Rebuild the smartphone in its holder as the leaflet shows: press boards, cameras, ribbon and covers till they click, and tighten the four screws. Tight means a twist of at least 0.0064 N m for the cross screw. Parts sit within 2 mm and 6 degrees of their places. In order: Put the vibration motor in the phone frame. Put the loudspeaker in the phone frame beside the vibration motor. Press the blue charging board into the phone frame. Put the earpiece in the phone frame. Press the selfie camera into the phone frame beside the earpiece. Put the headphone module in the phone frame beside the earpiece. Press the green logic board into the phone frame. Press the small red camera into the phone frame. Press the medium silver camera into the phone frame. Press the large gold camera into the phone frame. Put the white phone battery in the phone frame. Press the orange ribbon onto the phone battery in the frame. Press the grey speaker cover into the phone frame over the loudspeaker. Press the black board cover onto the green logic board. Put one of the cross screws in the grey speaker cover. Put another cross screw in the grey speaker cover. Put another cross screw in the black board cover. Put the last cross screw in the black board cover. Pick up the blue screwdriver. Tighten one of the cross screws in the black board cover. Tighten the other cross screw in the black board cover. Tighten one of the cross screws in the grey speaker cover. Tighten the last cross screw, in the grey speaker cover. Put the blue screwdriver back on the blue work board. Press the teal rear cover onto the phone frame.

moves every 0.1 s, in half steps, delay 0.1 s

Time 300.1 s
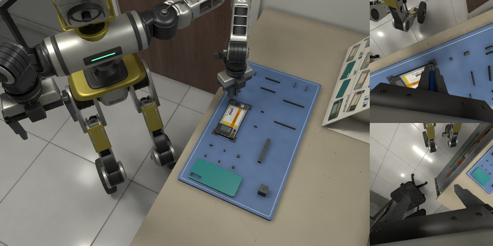C556 R413668365500600500592500540110e348631390 L533748447500600500589500547012e537681518

L500498500500498500500
L500496500
L500494500500492500500
L500496498500452500500e501506504
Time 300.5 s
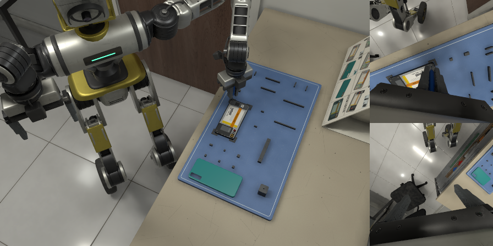C556 R413668365500600500592500540110e348631390 L533748447500600500588500547012e537681518

L500500498500410500500
L500502498500392500500
L500500500500388500500
L500500500500388500500e499504504
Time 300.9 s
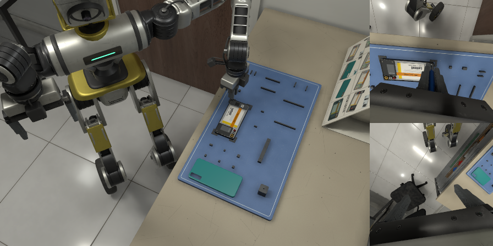C556 R413668365500600500592500540110e348630390 L533747447500600500548500588012e538682518

L500500500498388500500
L500500500500388500500
L500500500500388500500
L500500500500388500500
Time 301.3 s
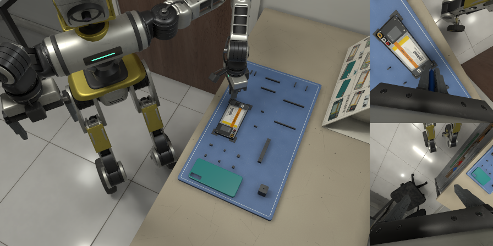C556 R413668365500600500592500540110e348631390 L533747447500600500465500594012e537682518

L500500500500388500500e500504500
L500500500500388500500
L500500498500388500500
L500500500500388500500
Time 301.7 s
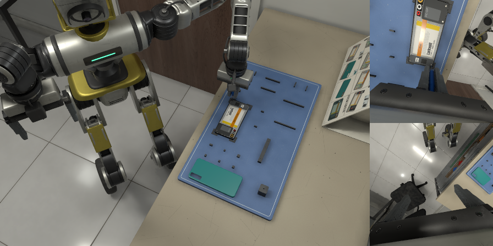C556 R413668365500600500592500540110e348631390 L533747447500600500406500534012e537682518

L500500500500388500500e500502500
L500500500500386500500
L502500500500386500500
L500500500500388500500e500504500
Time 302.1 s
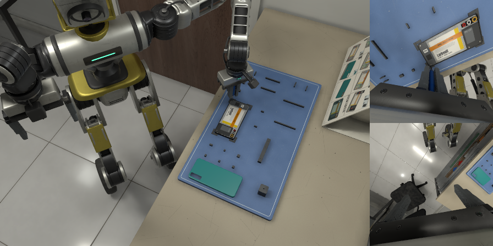C556 R413668365500600500592500540110e348631390 L533747447500600500413500451012e537682518

L500500500500388500500
L500500500500388500500
L500500502500388500500
L500498500500388500500e500504500
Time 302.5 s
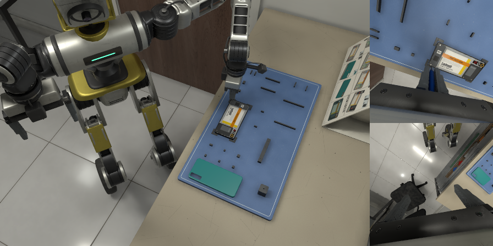C556 R413668365500600500592500540110e348631390 L533747447500600500481500402012e537682518

L500498500502388500500
L500500500502388500500
L500502500500396500500
L500506500500436500500
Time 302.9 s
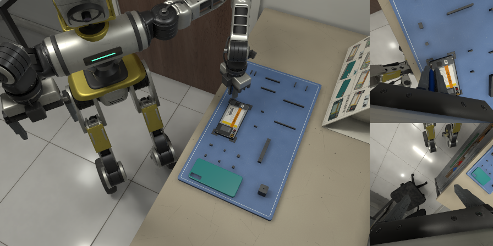C556 R413668365500600500592500540110e348631390 L533747447500600500562500422012e537683518

L500510502500486500500
L498506500500546500500
L500506500500594500500e500504498
L500506500500612500500
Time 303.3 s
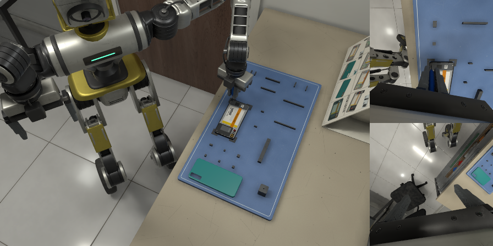C556 R413668365500600500592500540110e348631390 L533748447500600500572500431012e537682518

L500506500500616500500
L500506500500618500500
L500506500500618500500e500502498
L500506500500616500500
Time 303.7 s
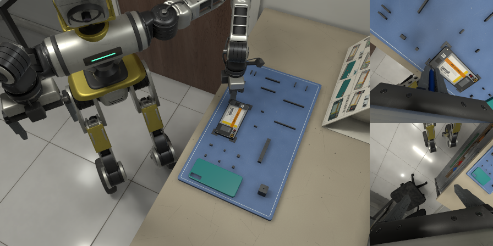C556 R413668365500600500592500540110e348631390 L533748447500600500494500400012e537682518

L500506498500616502500
L500506498500618502500e502504502
L500506500500618500500
L500506500500616500500
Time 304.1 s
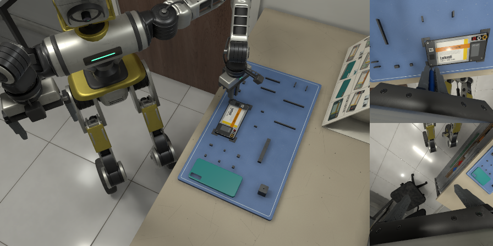C556 R413668365500600500592500540110e348630390 L533748447500600500419500442012e537682518

L500506500500616500500
L500506500500618500500
L500506500500616500500e500504498
L500506500500616500500
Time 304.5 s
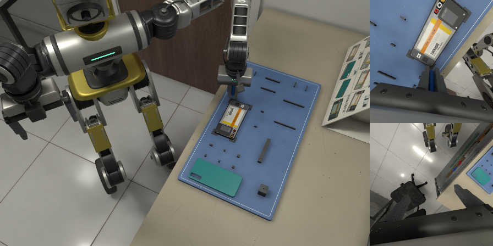C556 R413668365500600500592500540110e348630390 L533748447500600500403500526012e538682518

L500506500500616502500
L500506500500616502500
L500506500500616500500
L500506500500616500500e500502498
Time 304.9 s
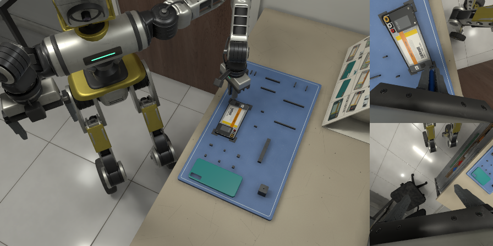C556 R413668365500600500592500540110e348631390 L533748447500600500459500591012e537682518

L500506500500616500500
L500506500500616500500
L500506502502616500500
L500506502502616500500e502504502
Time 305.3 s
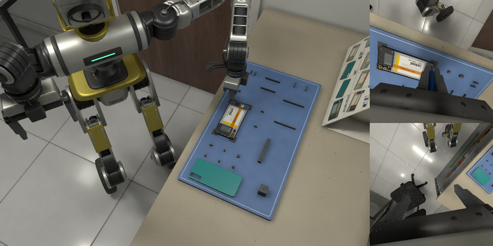C556 R413668365500600500592500540110e348631390 L533748447500600499544500590012e537681518

L500506502500608502500
L500506500500568500500
L500506500502524500500
hold
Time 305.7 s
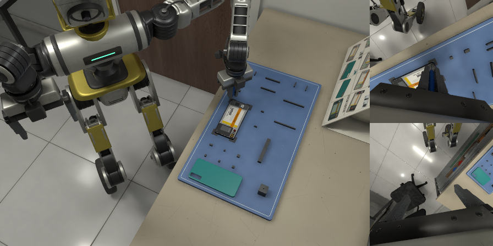C556 R413668365500600500592500540110e348630390 L533748447500600500593500538012e537682518

hold
L500500500
L502496500500492500500
L502494500500450500500
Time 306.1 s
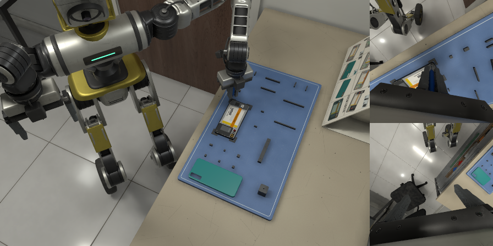C556 R413668365500600500592500540110e348631390 L533748447500600500593500536012e538682518

L500496500500408500500
L500500500500390500500
L500500500500386500500e499506504
L500500500500386500500
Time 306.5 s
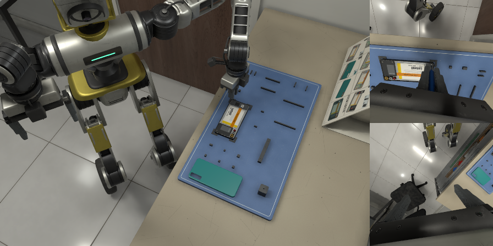C556 R413668365500600500592500540110e348631390 L533747447500600500549500587012e538681518

L500500500500388500500
L500500500500386500500
L500500500500386498500
L500500500500388500500e500504500
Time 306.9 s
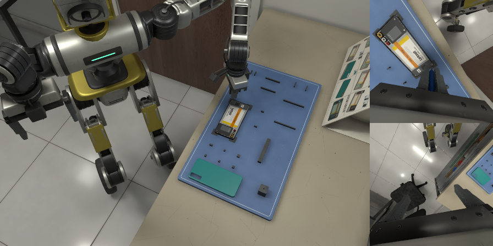C556 R413668365500600500592500540110e348631390 L533747447500600500464500593012e537682518

L500500500500388500500
L500500500500386500500
L500502500500394500500
L500506500500434500500
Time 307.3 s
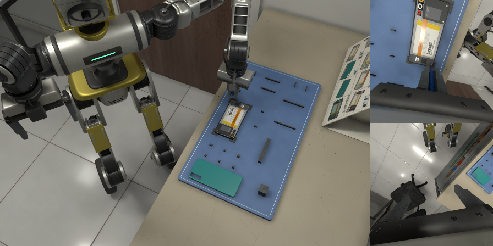C556 R413668365500600500592500540110e348630390 L533747447500600500406500534012e537682518

L500510500500486500500
L498508500500546500500
L498508500500592500500e500506498
L500508502500612500500e500510502
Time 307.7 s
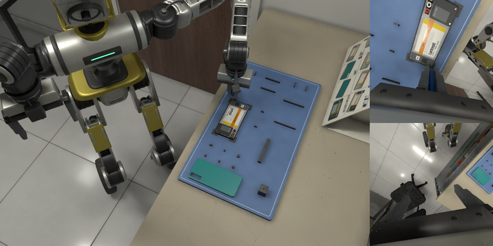C556 R413668365500600500592500540110e348630390 L533748447500600500408500539012e538681518

L500508502500616500500
L500508500500616500500
L500508502502616500500
L500508502502616500500
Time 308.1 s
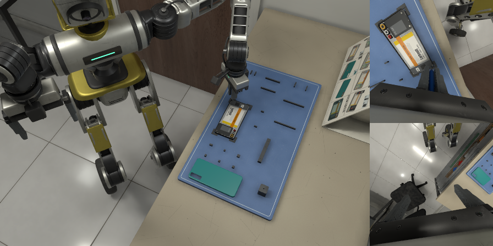C556 R413668365500600500592500540110e348630390 L533748447500600499471501596012e537682518

L500508502502616500500
L500508502502616500500e502504502
L500508502500614500500
L500508502500614500500
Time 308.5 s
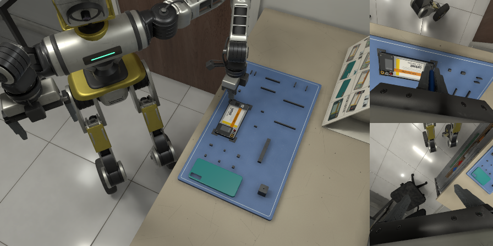C556 R413668365500600500592500540110e348630390 L533748447500600500555500584012e537682518

L502508502502608500500
L502508500502568500500
L500508500502524500500
hold
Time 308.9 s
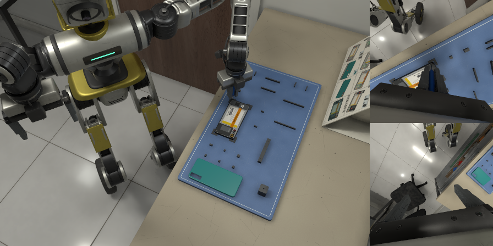C556 R413668365500600500592500540110e348630390 L533748447500600500593500537012e537681518

hold
L502500500
L502494500
L500490500
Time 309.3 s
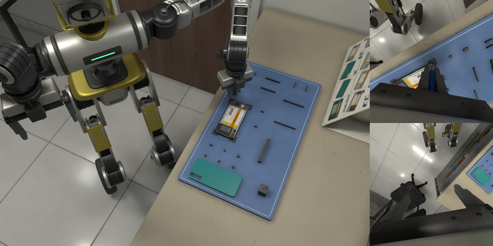C556 R413668365500600500592500540110e348630390 L533748447500600500593500536012e538681518

L500490500
L500492500
L500494500500496500500
L502498498500478500500
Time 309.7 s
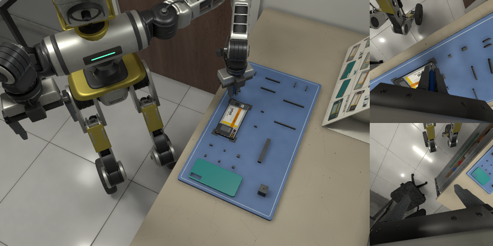C556 R413668365500600500592500540110e348630390 L533746447500600500593500536012e537681518

L504500499500454500500
L507500497500430500500e502506502
L509500496500412500500
L509500496500404500500
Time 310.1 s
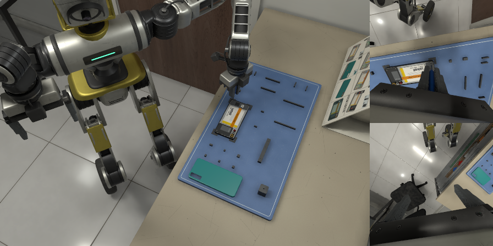C556 R413668365500600500592500540110e348630390 L534746446500600500570500571012e537682518

L507500495500404500500
L507500495500404500500
L509500496500404500500
L509500496498404500500e500506498
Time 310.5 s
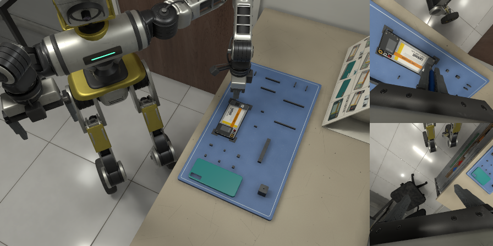C556 R413668365500600500592500540110e348630390 L536746445500600500503500600012e538682517

L509500496498404500500e500508498
L509500496500404500500
L509500496500404500500
L509500496500402500500
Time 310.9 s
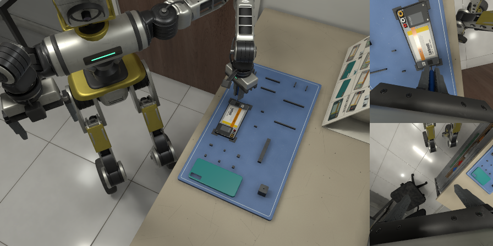C556 R413668365500600500592500540110e348630390 L538746444500600500435500576012e539682516

L507500495500402500500
L507500495500404500500
L509500496500404500500
L509500496500404500500e503506494
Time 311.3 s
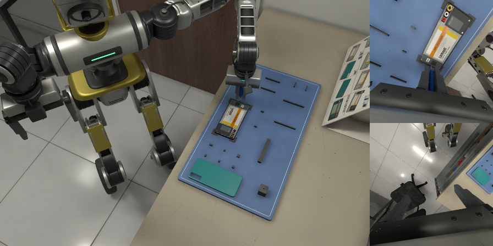C556 R413668365500600500592500540110e348630390 L540746443500600500401500512012e539682515

L509500496500404500500e503508496
L509500496500404500500e503504496
L509500498500404500500e503504496
L509500496500404500500
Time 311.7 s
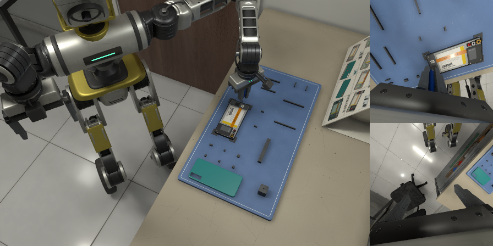C556 R413668365500600500592500540110e348631390 L542746442500600500419500442012e540683514

L509500496500404500500
L507500495500404500500
L507500495500404500500
L509500496500402500500
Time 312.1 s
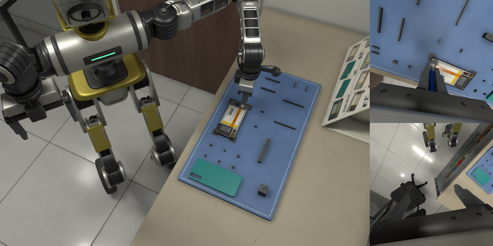C556 R413668365500600500592500540110e348630390 L544746441500600500480500402012e540683513

L509500496500402500500
L509500496500404500500
L509500496500406500500
L507500497500418500500
